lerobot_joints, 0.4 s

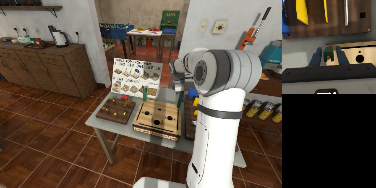R joints -7 23 95 -21 68 112, 584 -12 129, -4 -33 -94, -99 12 0, 38. Torso joints 365. Base. Camera 8 164 603, 76 12 -63, 16 -99 0
{"j1.pos": -6.6, "j2.pos": 23.3, "j3.pos": 95.2, "j4.pos": -20.5, "j5.pos": 67.6, "j6.pos": 112.3, "grip.pos": 35, "t1.pos": 365.1, "forward.pos": 0.0, "left.pos": 0.0, "turn_left.pos": 0.0}

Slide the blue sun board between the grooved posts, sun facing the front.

{"j1.pos": -8.0, "j2.pos": 22.1, "j3.pos": 90.7, "j4.pos": -19.6, "j5.pos": 73.3, "j6.pos": 111.4, "grip.pos": 35, "t1.pos": 365.1, "forward.pos": 0.1, "left.pos": 0.0, "turn_left.pos": 0.0}
